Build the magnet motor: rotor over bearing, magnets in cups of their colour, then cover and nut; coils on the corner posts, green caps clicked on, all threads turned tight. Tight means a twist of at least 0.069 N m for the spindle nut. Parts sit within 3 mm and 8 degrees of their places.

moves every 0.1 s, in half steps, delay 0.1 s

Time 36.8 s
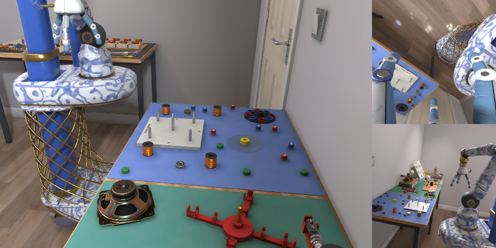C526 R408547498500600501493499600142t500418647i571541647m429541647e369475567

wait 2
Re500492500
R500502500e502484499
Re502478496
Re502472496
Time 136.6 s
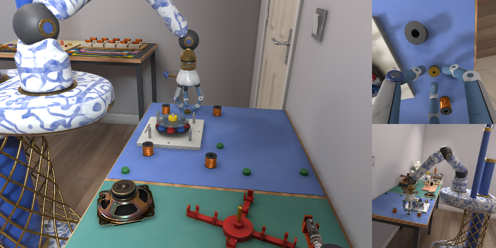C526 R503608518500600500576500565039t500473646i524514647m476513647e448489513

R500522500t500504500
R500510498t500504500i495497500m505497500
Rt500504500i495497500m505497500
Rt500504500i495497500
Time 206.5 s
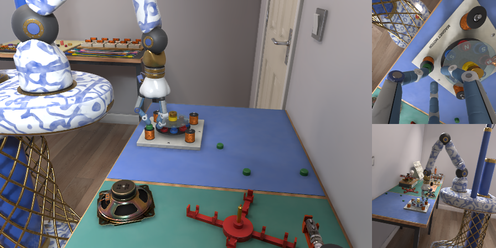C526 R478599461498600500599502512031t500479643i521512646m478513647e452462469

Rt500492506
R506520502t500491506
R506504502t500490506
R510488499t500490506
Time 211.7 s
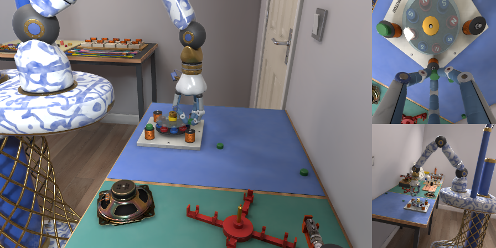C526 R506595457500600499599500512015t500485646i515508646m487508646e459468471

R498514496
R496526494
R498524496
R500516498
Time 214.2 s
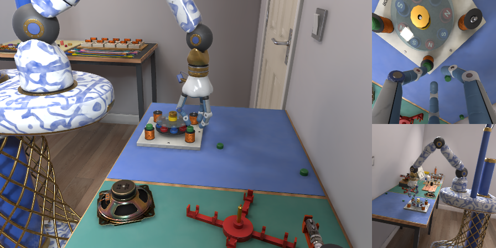C526 R511597457500600499599501512033t500476646i522512646m479512646e463472471

R500522500
R500526500t500499501
R502526500t500497502
Rt500496504i500500501
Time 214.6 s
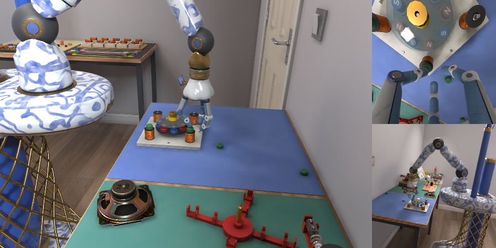C526 R511599457498600499599502512031t500479643i522512646m479512646e464473471

hold
R504524502502500496500t500494505
Rt500493505
Rt500493506
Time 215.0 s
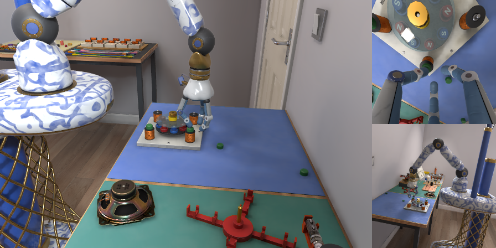C526 R511599457498600500599502512031t500479644i522512647m479512646e464473470

R504522502t500492506
R504506502t500491506
R506490500
R515482491t500492503
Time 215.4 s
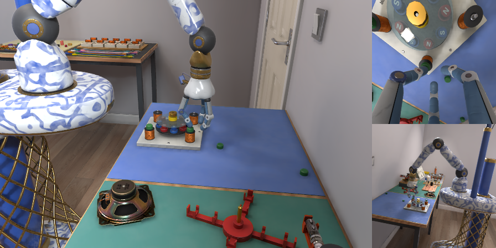C526 R512597457498600500599502512035t500473649i522512647m479512646e463472470

R527478480t500497500
R540478473t500504497e510508493
R548480469t500505497
R543488475
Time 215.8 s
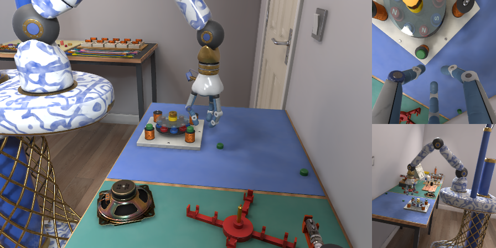C526 R520592452500600500599500512035t500473648i522512647m479512646e465474468

R529496480t500502499
R515498489
hold
hold
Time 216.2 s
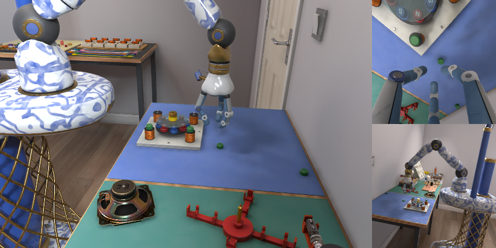C526 R524592449500600500599500512034t500475647i522512647m479512646e467475467

hold
B502499500
B509498500
B519496500
B527495500
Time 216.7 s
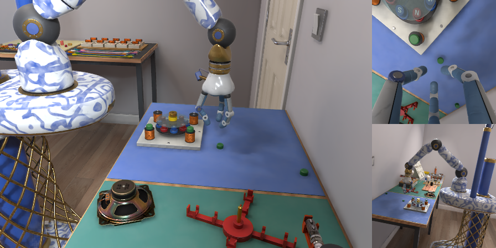C526 R526591448500600500599500512034t500475647i522512647m479512646e471475465

B532493500
B533493500
B530493500
B525495500
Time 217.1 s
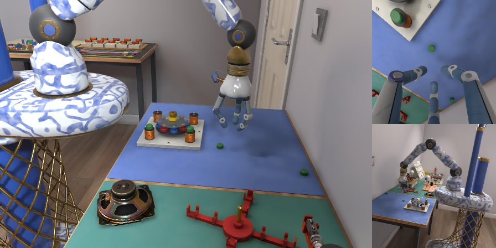C526 R540592444500600500599500512034t500475647i522512647m479512646e484475461

B517497501
B507498500
hold
hold
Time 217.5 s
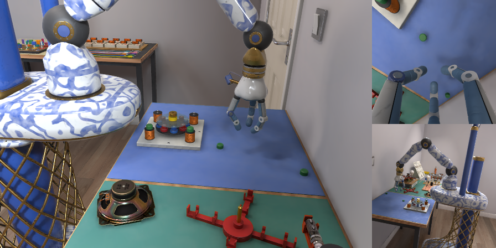C526 R546592442500600500599500512034t500475647i522512647m479512646e489475459

hold
hold
hold
R517504489500502498500t500502500i498499500m501499500
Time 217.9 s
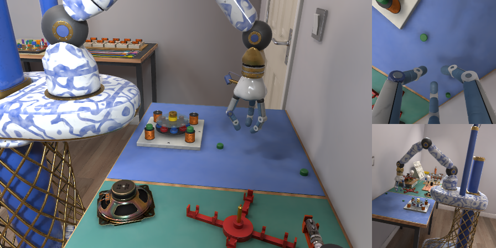C526 R546592442500600500599500512034t500475647i522512647m479512646e488475460

R537510476500504496500t500504499i495498498m504498499
R552518465500506494500t500501500i499499500m501499500
R563524456500506494500
R567528454500506494500t500499500
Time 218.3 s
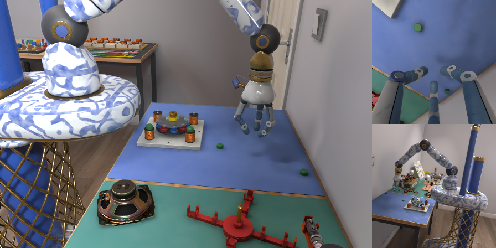C526 R555595436503600500600497509029t500478646i519511646m481511646e495483455

R569530456500506494500
R567530456500506492500
R567530456500506492500
R564528458501506492500
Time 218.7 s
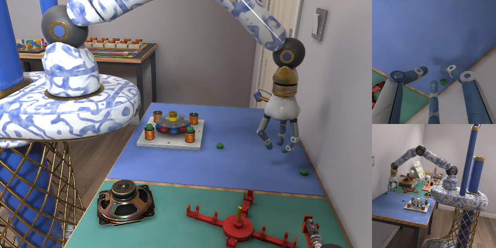C526 R570601426506600499600494504030t500477646i520511647m480511646e502498448

R556528464502506494500
R544522473500506496500
R533516482500504496500
R517508491
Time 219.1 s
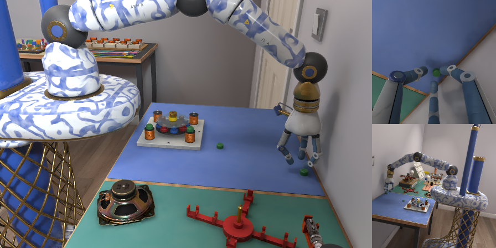C526 R581606419509600499600491500030t500477646i520511647m480511646e506511442

R504502496500502498500
hold
hold
R502516500t500502500i498499500m502499500
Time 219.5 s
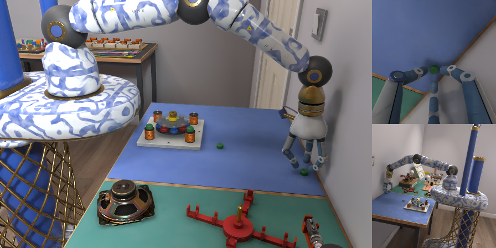C526 R583607418510600499600490499030t500477646i520511647m480511646e506512441

R506528500t500502499i496498498m503499499
R504524500t500507498i490495496m508496497
R500512500t500501500i498499499m501500500
Rt500504499i494497498m505497498
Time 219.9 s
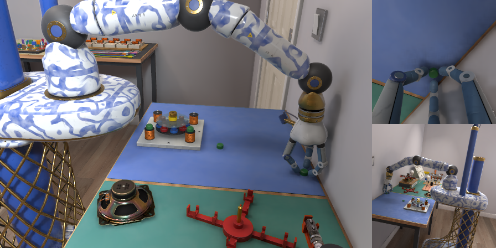C526 R583612418510600499600490499020t500481645i515508645m484509645e507516441

Rt500508497i491495496m510494496
R500500500t500499501i504502502m498501502
Rt500497502i506504503
Rt500496502i507505503m494503502
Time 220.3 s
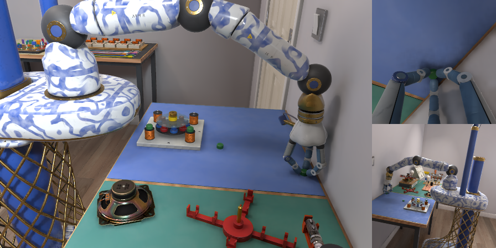C526 R583612418510600499600490499018t500482646i513508645m486508645e507516441

R496502500500500504500i504503501m496502501
R490500501500500508500t500499500i501500500m499501500
R486500501503500510500
R486500501503500510500i499499500
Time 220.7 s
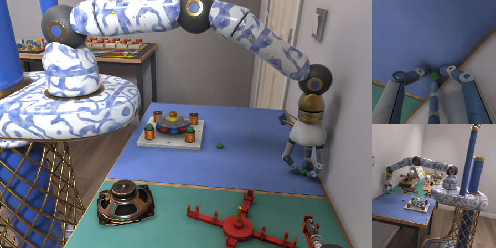C526 R582612418506600499600494499027t500479647i519511647m481511647e507518440

R490500501500500508500
R494500500500500506500
R500500500500500504500
R504502500
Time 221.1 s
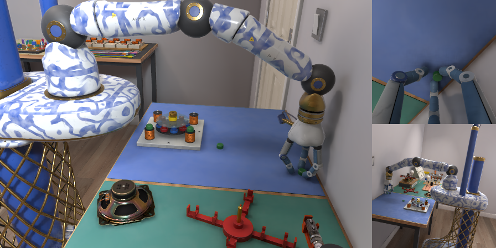C526 R580612418500600500600500498026t500479647i518510647m482511647e507521439

R506500500
hold
hold
Rt500503500i497499500m503498500
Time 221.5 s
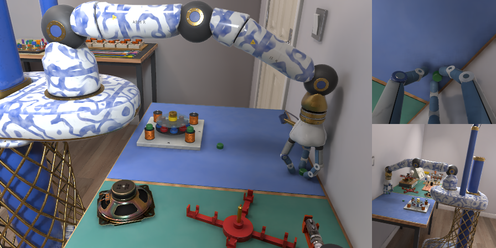C526 R581612418500600500600500498026t500479647i518510647m482511647e507522439

Rt500505500i495498500m505497500
Rt500505500i495497500
Rt500505500i500500499m500500499
Rt500505500
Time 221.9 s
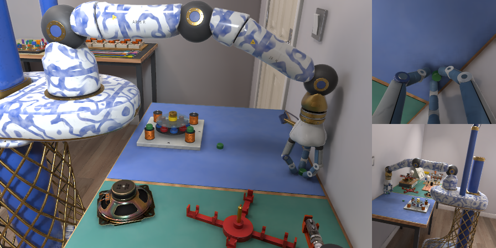C526 R581612418500600500600500498020t500484647i517509648m483509648e507522439

Rt500505500i500501499m500501499
Rt500505500
Rt500505500
Rt500505500
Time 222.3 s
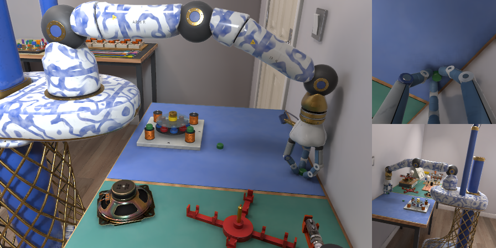C526 R581612418500600500600500498018t500490647i518510647m482510647e507522439

Rt500506500
Rt500504497i493496497m507496497
Rt500508494i487492493m513492493
R496498502i488493494m514492493
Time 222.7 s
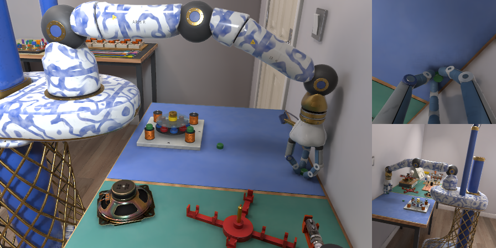C526 R581612418500600500600500498013t500494646i516508646m483509646e507522439

R483490513t500506496i489495495
R466482530t500504498i489497495m511496495
R447478553t500503499i493497497m506497498
R432478568t500504498i492496496m507496496e478406563
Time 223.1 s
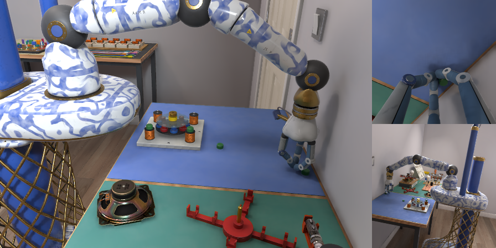C526 R574609425501600500600499498000t500498643i510506643m490505643e506508446

R439482558t500498503i501501503m498501503e479432555
R470492528i501501503m499501503e490472527
Rt500498503i500500503
Ri497499501m503499501
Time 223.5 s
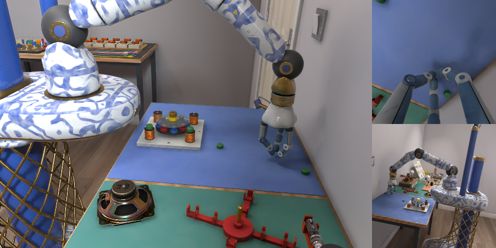C526 R566607432501600500600499498004t500496646i511506647m488506646e503499453

Ri496498500m504498500
R504498498500500498500t500491500i500500499m500501500
R515494487500502494500t500486500i506504499m494503500
R529492476499506490500t500483500i510506500m490506500
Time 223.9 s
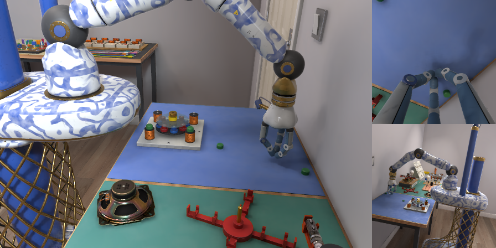C526 R567607431502600500600498498008t500489646i511506646m489506647e503499452

R544494465499506488500t500488500i509506500m491505500
R554496459499506488500
R552498461499506488500
R544500465499506488500
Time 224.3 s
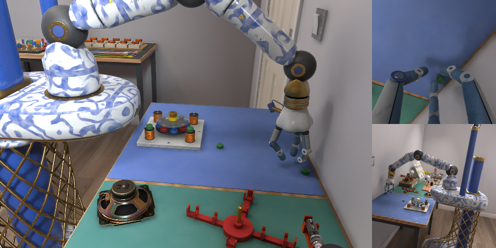C526 R578606423511599499599489493029t500477646i519511646m480511647e505505447

R535504476500506492500i501500500
R525506484500504498500
hold
R502500498
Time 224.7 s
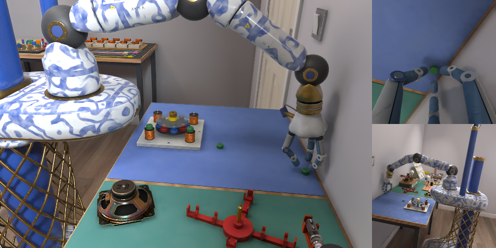C526 R584607419513599498599487490030t500477646i520512646m480511647e506511443

hold
hold
R504502498
R506506498
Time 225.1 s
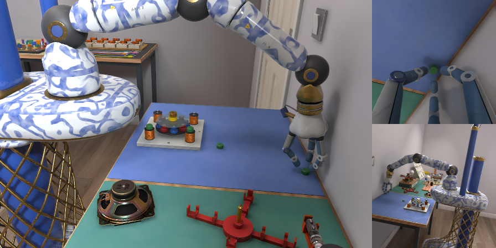C526 R584607419513599498599487490030t500477646i520512646m480511647e506511443

R504518498
R500526500
R500520500
R500510500
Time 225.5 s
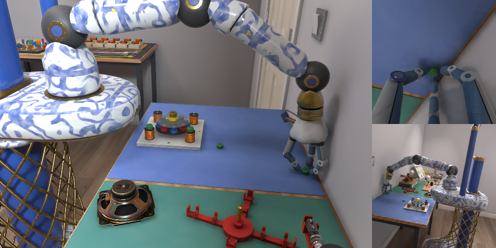C526 R585611419513599498599487490030t500477646i520512646m480511647e507515442

R500504500
hold
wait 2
Rt500504500i496498500m504498500
Rt500503499i496498498m505497498
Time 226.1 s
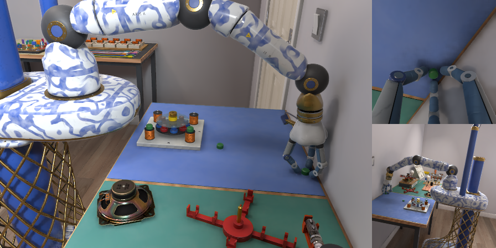C526 R585612419513599498599486490030t500477646i520512646m480511647e507515442

R498500500t500501500i499499500m502499500
R496500500500502502500t500501499i498499499m502499499
R492500500500502506500t500506498i493496497m507496497
R488500501503500510500t500500501i500500501m499500500
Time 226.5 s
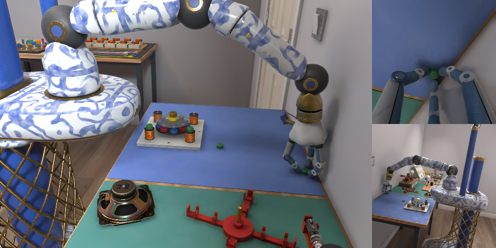C526 R584612419512599498599488490023t500480646i517510646m484509646e507515442

R486502503503500512500t500503499i496498498m505497498
R486502503501500514500
R488502501501500512500t500504498i495497498m506497498
R494502500500500508500
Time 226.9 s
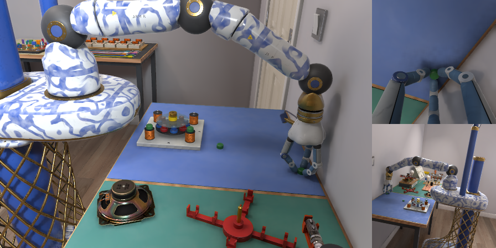C526 R581612419503600499599497489017t500483645i515508645m486507645e507519441

hold
R500502500t500501500
hold
hold
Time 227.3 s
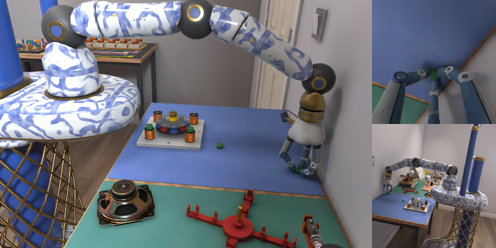C526 R581612419501600499599499489017t500483645i515508645m486507645e507521441

Ri497499499m504499499
R500500500t500501500i499500500m501500500
R502502500t500499500i501500500m499500500
R502504500i501501500m499501500
Rt500498500i501501500m499501500
Ri501501500
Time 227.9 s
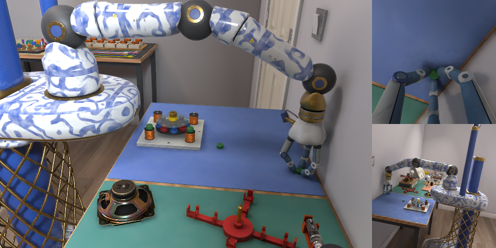C526 R581612419501600499599499489019t500482645i516508645m485507645e507521440

hold
hold
R500500500t500500501i500501501m501501501
R498500502t500502501i498500501m503500501
R483492515t500503501m503499501
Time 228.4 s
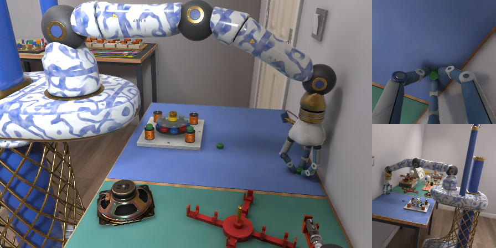C526 R581612419501600499599499489021t500481646i517509646m485509646e507521440

R466482532t500504501i497499501m504498501
R447478551t500501500i499500500m501499500
R432478564500500502500t500505497i494496497m507496496
R426478571t500509494i487492492m513492491e472418564
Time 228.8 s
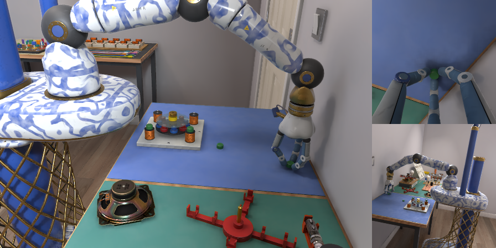C526 R572609428501600500599499489019t500483647i516509647m486508648e504503451

R424480573t500513493i484490490m517490489
R424480573t500512494i485491491m515491491
R426480571m514492492
R426482571
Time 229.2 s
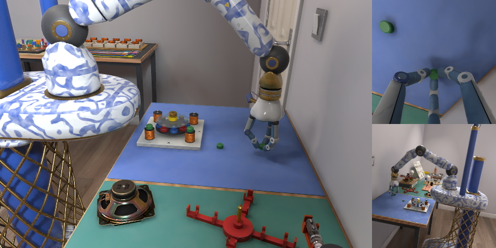C526 R555605444501600500599499489016t500484646i515508646m488507646e496487463

R426482573
R428480573
R428480571498498502500
R428482571
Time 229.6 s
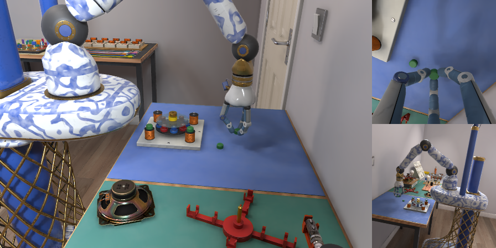C526 R539601460501600500599499489016t500484646i515508646m488507646e485476472

R426482573500500502500
R426482571
R428482569
R434484566
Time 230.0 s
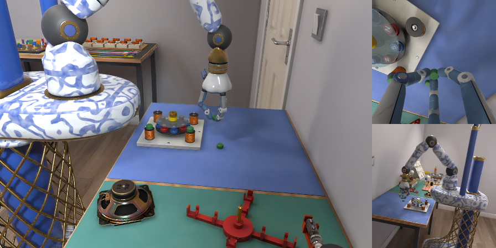C526 R522597476501600500599499490016t500484646i514508646m488507646e474468480

R440488560e450482533
R453494545
R468496532
R483498517
